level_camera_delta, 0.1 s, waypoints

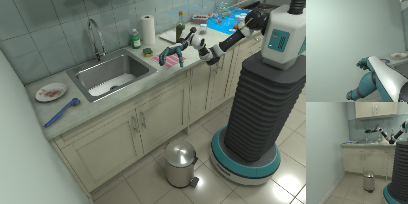R 60 537 903, -4 46 -88, -92 -36 -15, 86, tips 15 -3 125, 21 98 126, 4 99 125, -12 99 122, -28 99 105. Camera 1709, -5 66 75, 100 8 0

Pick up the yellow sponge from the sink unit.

R475507525518509509501t500499500i500500500m500500500r500500500l500500500
